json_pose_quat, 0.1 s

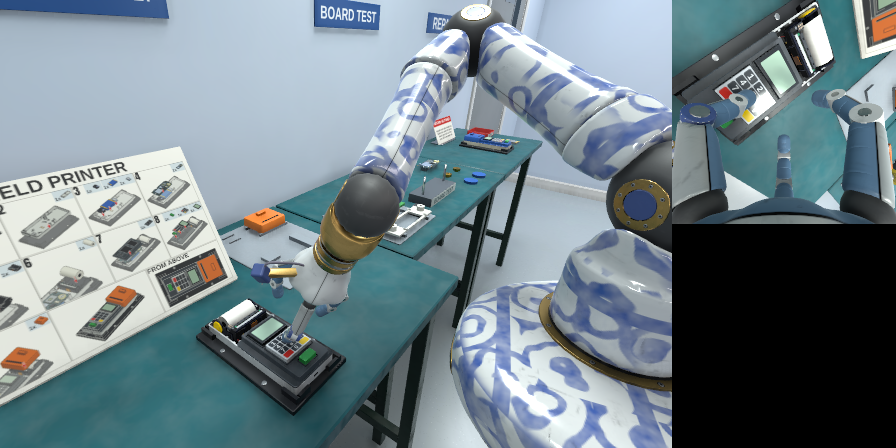R 469 21 77, 46 -13 -88, 19 -95 24, 71, tips 0 -44 147, 37 22 147, -38 22 147. Base. Camera 243 422 469, 33 -83 -45, -92 -38 2
{"arm": {"position": [0.469, 0.021, 0.077], "rotation": [0.094, 0.962, 0.122, 0.227], "gripper": 0.071, "thumb": [0.000, -0.044, 0.147], "index": [0.037, 0.022, 0.147], "middle": [-0.038, 0.022, 0.147]}, "base": [0.000, 0.000, 0.000]}

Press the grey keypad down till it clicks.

{"arm": {"position": [0.469, 0.019, 0.072], "rotation": [0.095, 0.962, 0.121, 0.226], "gripper": 0.072, "index": [0.037, 0.022, 0.146]}}
